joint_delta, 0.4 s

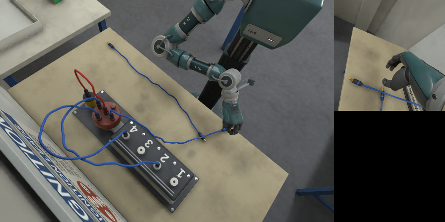R joints 29 29 -70 127 12 -69 36, 368 90 152, 13 10 -99, 69 70 16, 32, tips 15 23 125, 24 70 125, 6 71 125, -10 40 66, -22 39 59. Torso joints 818. Base. Camera 806 -97 930, -42 -10 -90, -45 88 12

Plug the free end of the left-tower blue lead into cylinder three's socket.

R451478462404510557508499t500500500i500500500m500500500l500500500 B500500500
